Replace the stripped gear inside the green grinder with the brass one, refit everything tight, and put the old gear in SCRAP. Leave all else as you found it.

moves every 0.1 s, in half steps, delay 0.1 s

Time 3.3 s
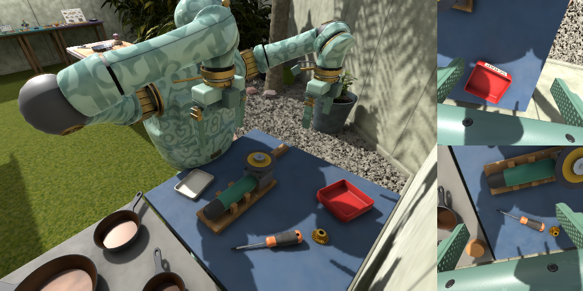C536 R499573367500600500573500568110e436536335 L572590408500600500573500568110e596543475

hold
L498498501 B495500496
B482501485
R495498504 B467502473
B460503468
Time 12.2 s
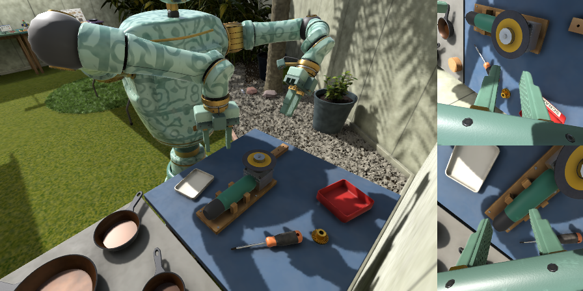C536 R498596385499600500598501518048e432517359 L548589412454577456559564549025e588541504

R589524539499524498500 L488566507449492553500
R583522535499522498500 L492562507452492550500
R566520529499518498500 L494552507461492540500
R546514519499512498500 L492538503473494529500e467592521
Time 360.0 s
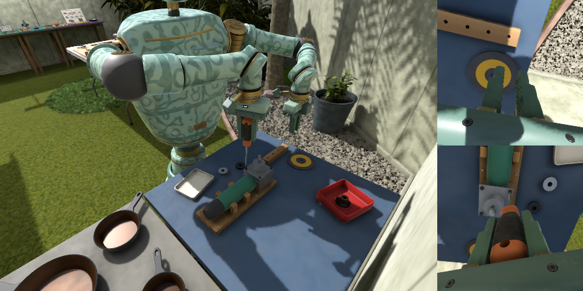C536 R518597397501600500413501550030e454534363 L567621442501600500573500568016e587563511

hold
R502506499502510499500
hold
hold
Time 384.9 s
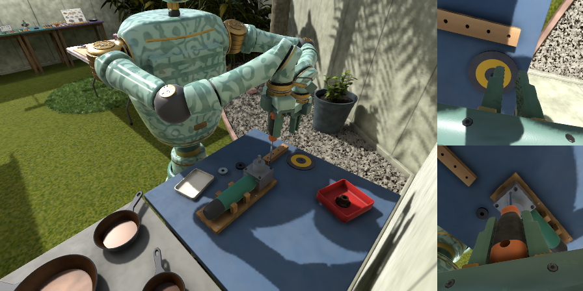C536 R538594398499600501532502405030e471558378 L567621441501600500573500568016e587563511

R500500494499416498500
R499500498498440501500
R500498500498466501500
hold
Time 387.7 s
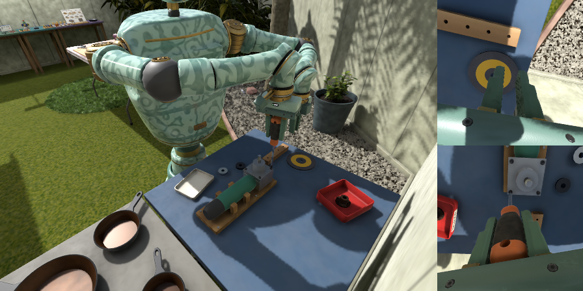C536 R539596396501600499421501561030e469541374 L567621441501600500573500568016e587563511

R500508500500608500500
R500508500500608500500
R500508500500610500500
R500508500500610500500
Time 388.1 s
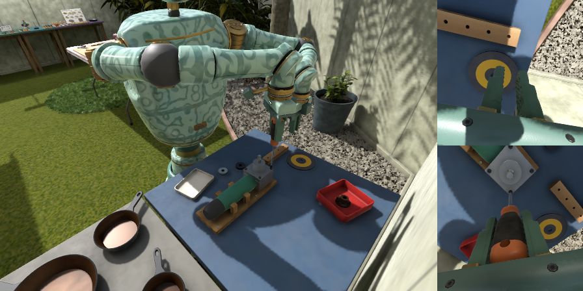C536 R539596396500600499492501600030e470533376 L567621441501600500573500568016e587563511

R500508500498610501500
R498508501498610501500
R498508501500604500500
R498508501500588500500
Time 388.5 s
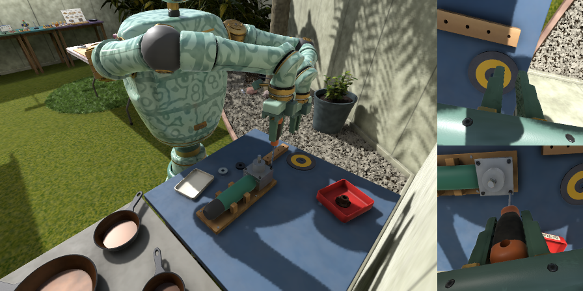C536 R539596396499600499568501573030e471526379 L567621442501600500573500568016e587563511

R498506501500566500500
R500498500500536500500
R500490500501508502500e501506497
R500488500500476500500
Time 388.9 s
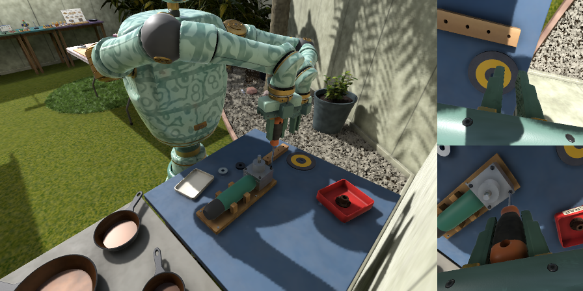C536 R539596396499600499595501532030e471522381 L567621441501600500573500568016e587563511

R498496501500446500500
R498498501500416500500
R500498500500396500500
R500500500500386500500
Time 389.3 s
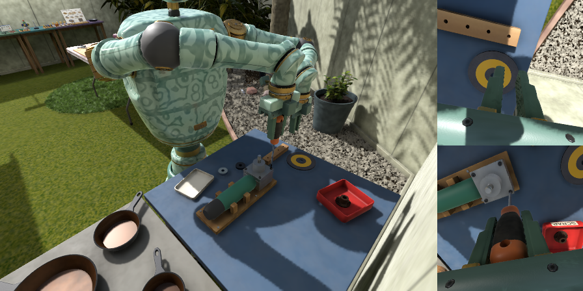C536 R539595396499600499576501565030e471526378 L567621441501600500573500568016e587563511

R498500501500384500500
R499500503500384500500
R499500503500384500500
R500498500501384502500
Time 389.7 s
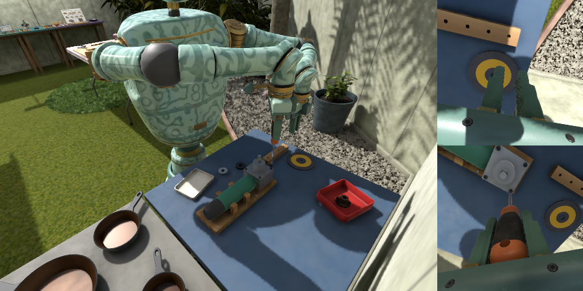C536 R539595396500600499498501600030e470535375 L567621441501600500573500568016e587563511

R500498500501386502500
R499500503500386500500
R498500501500386500500
R500500500500386500500
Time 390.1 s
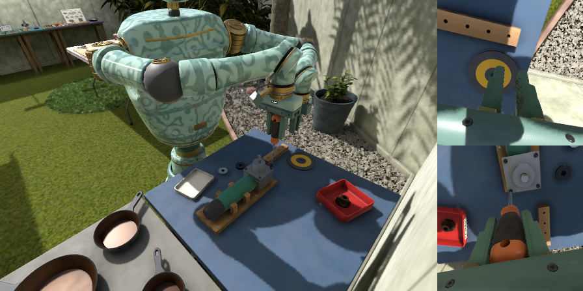C536 R539595397501600499421501561030e469543374 L568621441501600500573500568016e587563511

R499500503502384499500
R498498501500384500500
R498498501500386500500
R499500503500386500500e502522506
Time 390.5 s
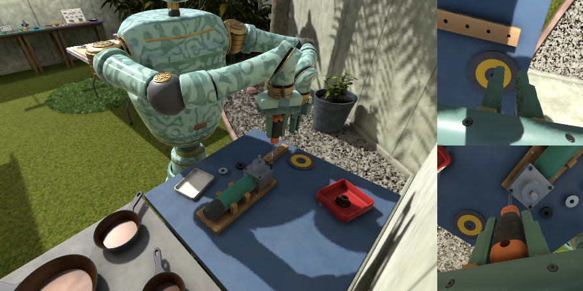C536 R539595397501600501403501477030e469551375 L568621441501600500573500568016e587563511

R499500503500384500500
R498498501500386500500
R498498501500386500500
R498500501500386500500
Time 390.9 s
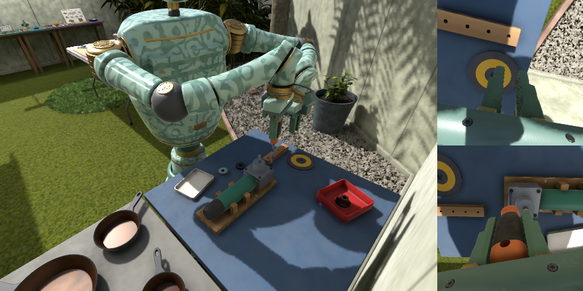C536 R538595397500600501456501410030e470556376 L568621441501600500573500568016e587563511

R500500500500388500500
R500498500500406500500e505514509
R498498501500430500500e500500500
R498500501500462500500
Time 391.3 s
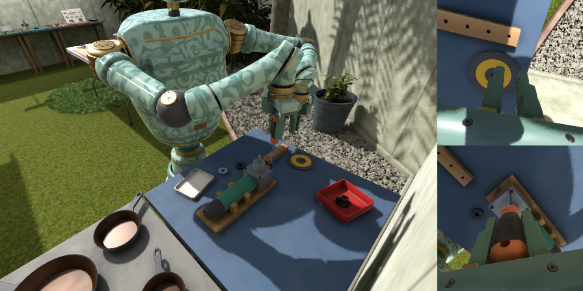C536 R538595397499600501534501406030e471561379 L567621441501600500573500568016e587563511

hold
R498498501500498500500
hold
hold
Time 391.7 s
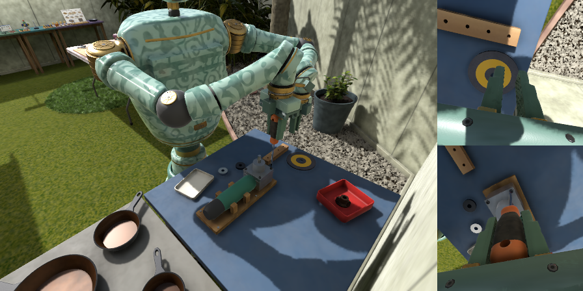C536 R538595397499600501550501413030e471561379 L568621441501600500573500568016e587563511

R500500500
R500504500
R500510500
R500514500500504500500
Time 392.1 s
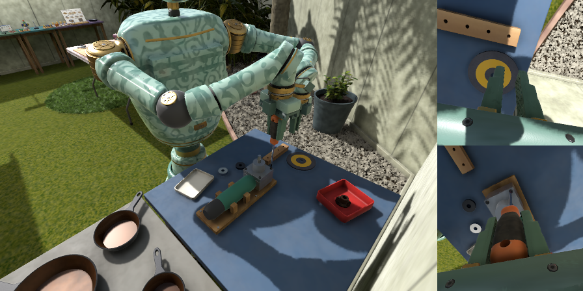C536 R538596397499600501550501413030e471561379 L568621441501600500573500568016e587563511

R498510501500528500500
R499504503500556500500
R501504502500584500500
R501506502500606500500
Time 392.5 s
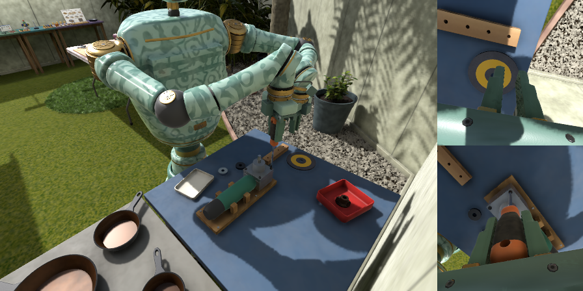C536 R538597396500600500523500403030e471561378 L567621441501600500573500568016e587563511

R500506500502614499500
R500506500502616499500
R501506502500618500500
R501506502500618500500
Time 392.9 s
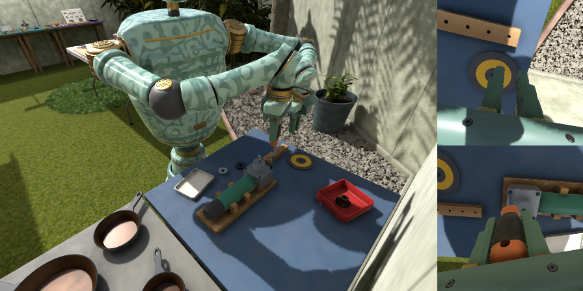C536 R538597396500600501441501419030e470554375 L567621441501600500573500568016e587563511

R501506502500618500500
R500506500499618498500
R500506500499618498500
R502506499502618499500
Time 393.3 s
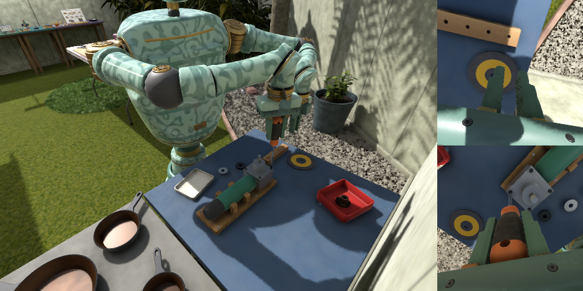C536 R538597396501600500400501495030e469546374 L567621441501600500573500568016e587563511

R502506499500618500500
R500506500499616498500
R500506500499616498500
R502508499500616500500
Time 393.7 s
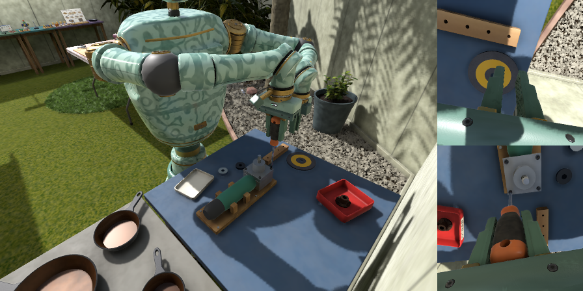C536 R539597396501600499434501575030e469538374 L567621442501600500573500568016e587563511

R502508499500616500500
R500508500497616499500
R500508500497618499500
R500508500498618501500
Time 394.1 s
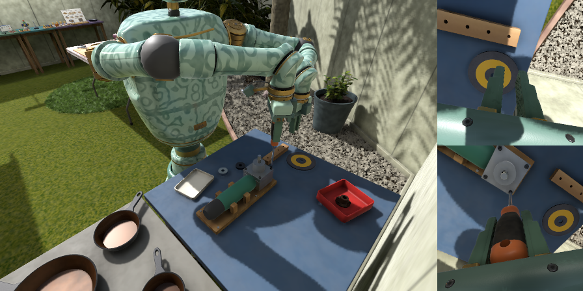C536 R539596396500600499526501597030e470529377 L567621442501600500573500568016e587563511

R500508500498618501500
R500508500498614501500
R499508498499596498500e503486508
R499506498499570498500e500498500
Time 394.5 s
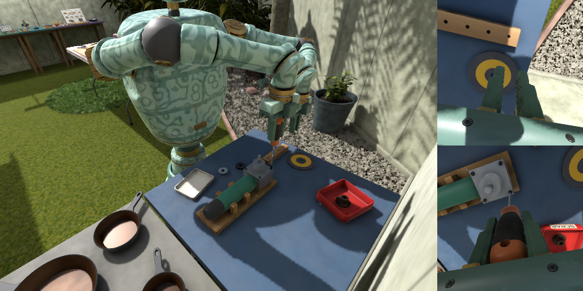C536 R539596396499600499585501553030e472524380 L567621442501600500573500568016e587563511

R499498498500540500500
R500490500500510500500
R500488500500476500500
R498494501500446500500
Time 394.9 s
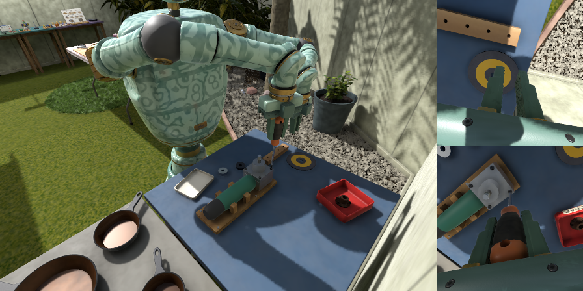C536 R539595396499600500594501535030e471523381 L568621441501600500573500568016e587563511

R498500501500416500500
R500500500500396500500
R500498500500388500500
R498498501500384500500
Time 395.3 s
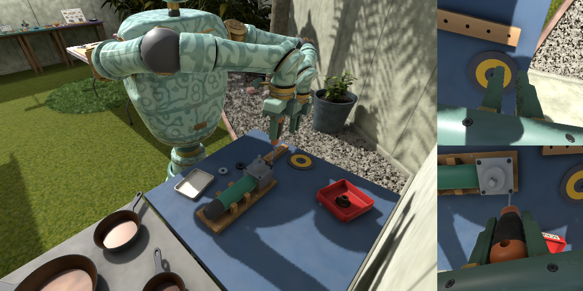C536 R539595396499600499541501591030e470530377 L568621441501600500573500568016e587563511

R498500501500384500500
R499500503500386500500
R501500502500384500500
R500498500500384500500
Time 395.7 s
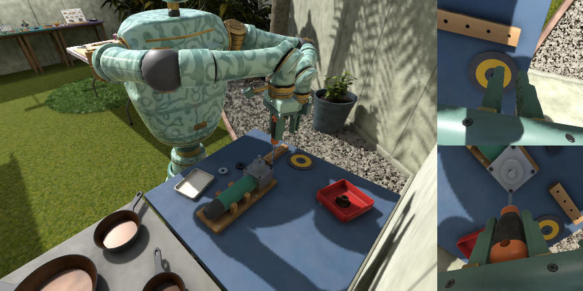C536 R539595396500600499465501594030e470536375 L568621441501600500573500568016e587563511

R498498501500386500500
R498500501500384500500
R498500501500386500500
R499500503500386500500
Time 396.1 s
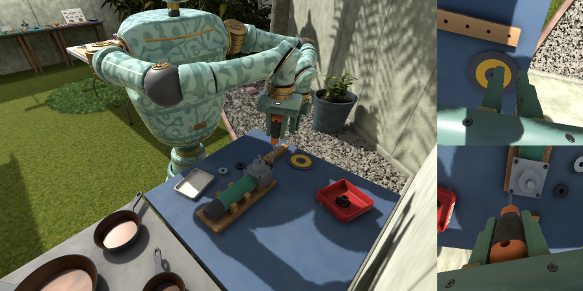C536 R539595396501600500405501532030e469544374 L567621441501600500573500568016e587563511

R501500502500386500500
R498498501500384500500
R498498501500384500500e501522504
R498500501500384500500
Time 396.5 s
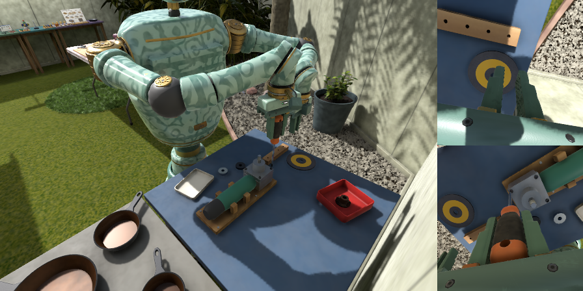C536 R539595396501600501415501448030e470552375 L568621441501600500573500568016e587563511

R498500501500384500500
R499500503500386500500
R499498503500384500500
R498498501500390500500
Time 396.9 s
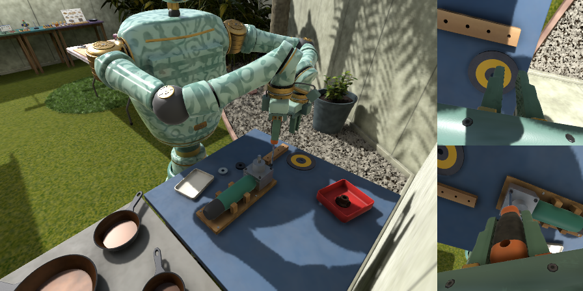C536 R538595397500600501488501401030e470558376 L567621441501600500573500568016e587563511

R498500501498408501500
R500500500498430501500e503508508
R500498500500462500500
hold
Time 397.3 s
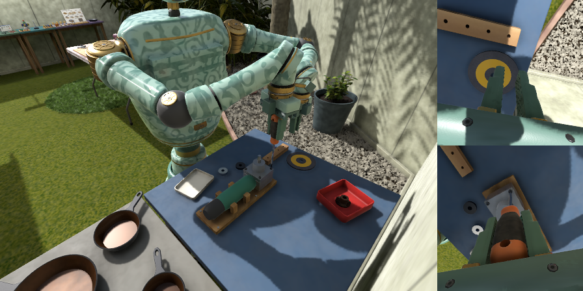C536 R538595396499600500548501412030e471562379 L568621441501600500573500568016e587563511

R498500501
hold
hold
R498508501
R498516501500504500500
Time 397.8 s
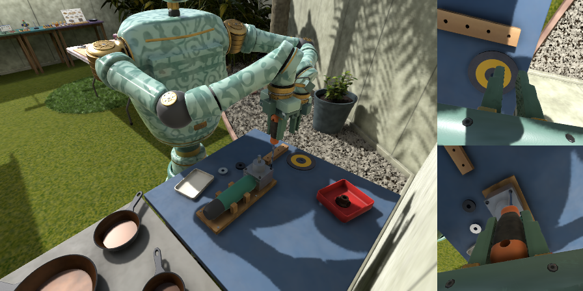C536 R538595396499600501550501413030e471562379 L568621441501600500573500568016e587563511

R499512503500526500500
R499506503500554500500
R500506500502584499500
R500506500502606499500
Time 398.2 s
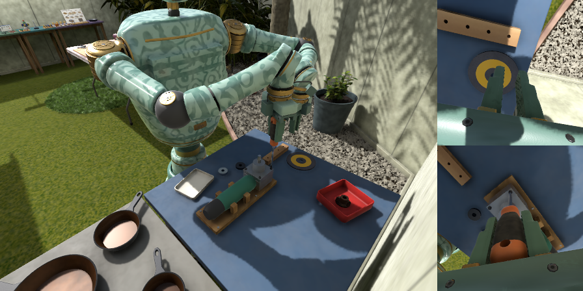C536 R538597397500600500523500403030e471561378 L567621441501600500573500568016e587563511

R501506502500614500500
R501506502500618500500
R503506501502616499500
R502506499502618499500
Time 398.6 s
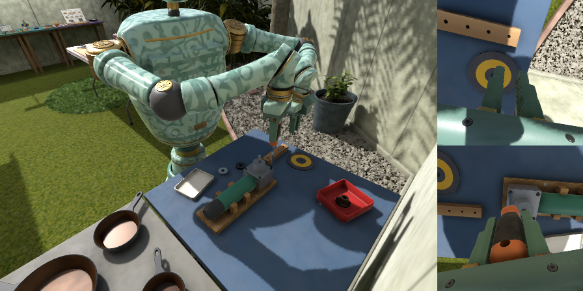C536 R538597396501600500440501420030e470554375 L567621441501600500573500568016e587563511

R500506500500616500500
R501506502500618500500
R500506500499618498500
R500506500499616498500
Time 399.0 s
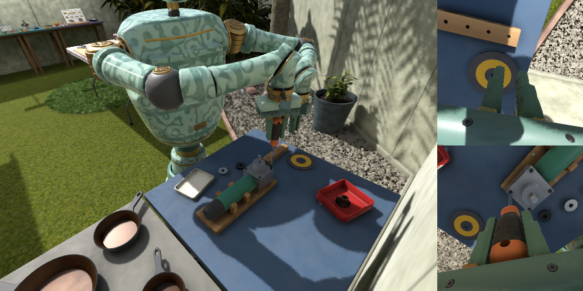C536 R538597396501600500400501495030e469547374 L567621441501600500573500568016e587563511

R502506499500618500500
R502506499500616500500
R500508500500616500500
R500508500499616498500
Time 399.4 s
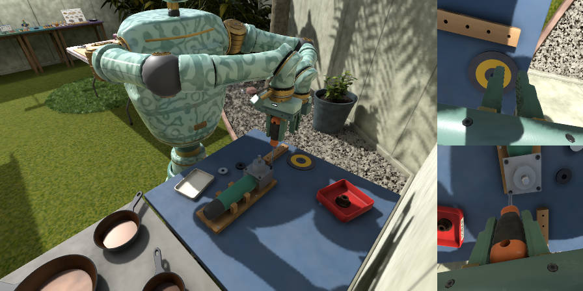C536 R539597396500600499432501574029e470539375 L567621442501600500573500568016e587563511

R500508500498618501500
R500508500498618501500
R500508500498618501500
R500508500498618501500
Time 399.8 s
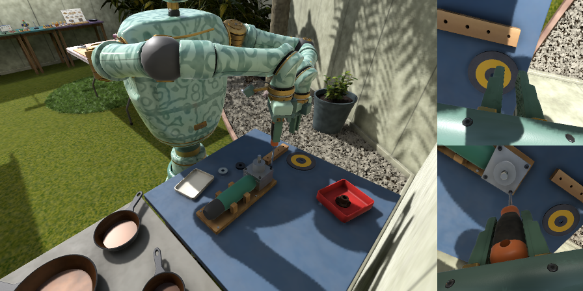C536 R539597396500600499515501599029e470531377 L567621442501600500573500568016e587563511

R499508498500618500500
R499508498500614500500
R498508501498594501500
R498506501498572501500e502492506
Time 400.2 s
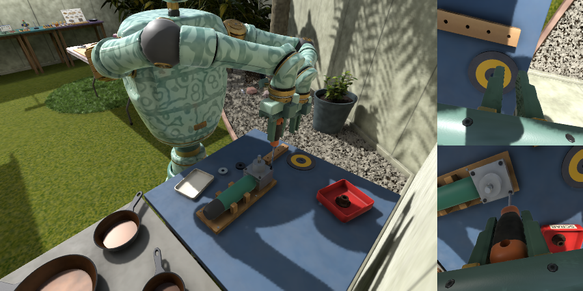C536 R539597396499600500588501547029e471523381 L567621441501600500573500568016e587563511

R500498500498538501500
R500490500500508500500
R500488500500476500500
R498494501500446500500
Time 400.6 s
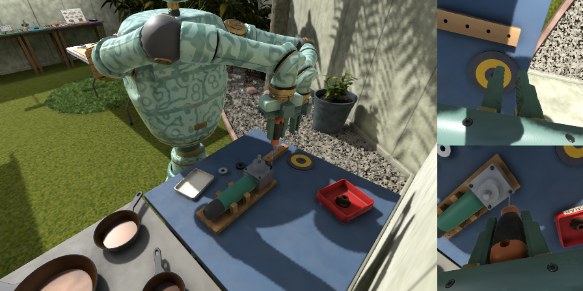C536 R539595396499600500594501535029e471523381 L568621441501600500573500568016e587563511

R498500501500416500500
R500500500500394500500
R500498500500386500500
R498498501500386500500
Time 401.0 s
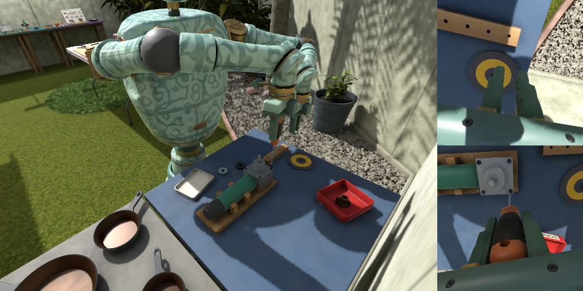C536 R539595396499600499550501586029e470528378 L568621441501600500573500568016e587563511

R498500501500386500500
R498500501500384500500
R500500500501384502500
R500498500501386502500
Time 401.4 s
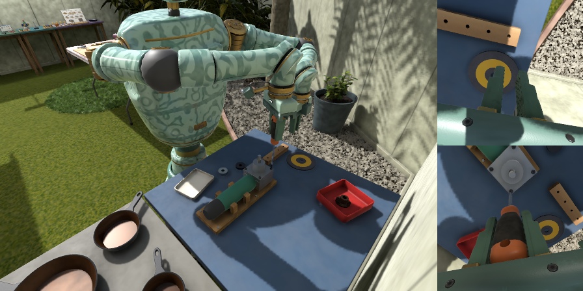C536 R539595396500600499465501594029e469536375 L568621441501600500573500568016e587563511

R499498503500386500500
R499500503502386499500
R498500501500384500500
R500500500500384500500
